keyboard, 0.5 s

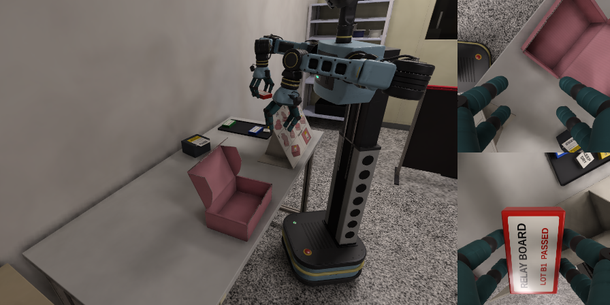R 149 366 1284, 0 100 1, 85 0 53, 51, tips 18 -34 131, 19 34 131, -19 33 131, -19 -34 131. L 161 355 840, -21 98 -2, -96 -21 -19, 52, tips 19 34 131, 19 -34 131, -19 -34 131, -19 34 131. Base. Camera 1501, -2 48 88, 100 5 0

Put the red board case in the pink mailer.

R> d45 r5 s131 q19 x15 L> s1
